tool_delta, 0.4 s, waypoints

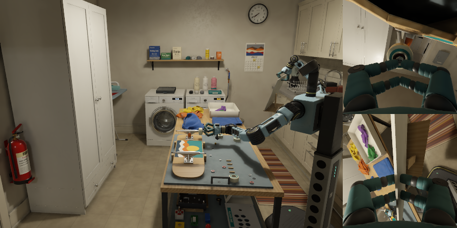R 981 327 2290, -37 90 23, 76 44 -48, 0, tips 19 -7 107, 19 5 107, -19 6 108, -19 -7 108. L 226 611 1796, -100 0 9, -9 25 -96, 3, tips 19 9 109, 19 -10 109, -19 -5 107, -19 5 107. Base. Camera 738, 0 26 96, 100 1 0

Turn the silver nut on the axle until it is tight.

R500499499500500500500t500509492i500487490m500486489r500516482 L512483501500501622497t500493495i500511492m500507494r500492494 B500500500
